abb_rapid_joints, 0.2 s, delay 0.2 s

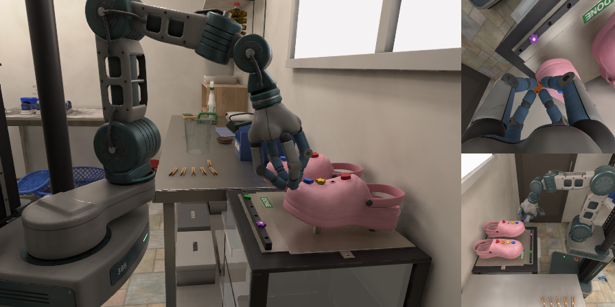R joints -68 74 -9 120 -1 50 -26, 483 118 146, 33 -3 -94, 89 35 30, 12, tips 0 -16 156, 21 0 157, 0 14 156, -19 0 157. Torso joints 568. Base. Camera 425 -481 366, -10 96 -27, 99 12 3
MoveAbsJ [-67.6,73.7,-9.1,119.6,-0.8,50.1,-25.8], vmax, fine, tool0;
g_MoveTo 11.6;
Set_thumb [0.0,-16.2,156.4];
Set_index [20.8,0.0,157.2];
Set_middle [0.0,14.5,156.0];
Set_ring [-18.7,0.0,157.4];
Set_torso [568.3];
Set_base [0.0,0.0,0.0];

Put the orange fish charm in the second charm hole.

MoveAbsJ [-63.5,64.6,0.8,102.2,-2.6,59.6,18.9], vmax, fine, tool0;
g_MoveTo 0.0;
Set_thumb [0.0,-8.5,152.5];
Set_index [3.8,1.0,149.2];
Set_middle [0.0,4.5,151.0];
Set_ring [-1.7,1.0,149.4];
